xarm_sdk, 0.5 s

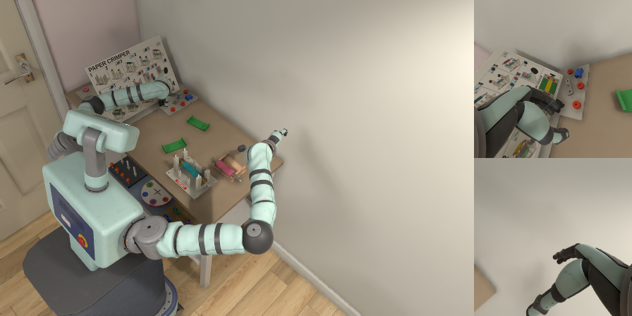R 648 -238 313, 47 7 -88, 87 13 48, 81, tips 13 -10 103, 18 89 104, 3 90 105. L 620 360 112, 0 -1 -100, -63 -78 1, 35, tips 12 -15 104, 20 -63 105, 5 -63 106. Base. Camera -184 -692 1363, 50 38 -78, 68 -72 9
right.set_servo_cartesian([647.5, -238.4, 312.9, 151.4, -0.1, 98.6])
right.set_gripper_position(850)
right.move_thumb(12.6, -10.4, 103.3)
right.move_index(17.8, 89.0, 104.3)
right.move_middle(3.4, 89.6, 105.3)
left.set_servo_cartesian([619.9, 359.8, 111.6, 179.6, -0.1, -38.8])
left.set_gripper_position(364)
left.move_thumb(12.2, -15.4, 104.3)
left.move_index(20.3, -62.6, 105.3)
left.move_middle(5.3, -62.5, 105.6)
base.move(0.0, 0.0, 0.0)

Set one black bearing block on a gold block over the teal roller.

right.set_servo_cartesian([647.6, -238.3, 312.9, 151.4, -0.1, 98.6])
left.set_servo_cartesian([662.2, 447.9, 87.7, 180.1, 0.2, -29.4])
left.move_thumb(12.3, -15.3, 104.3)
left.move_index(20.3, -62.5, 105.3)
left.move_middle(5.3, -62.4, 105.6)
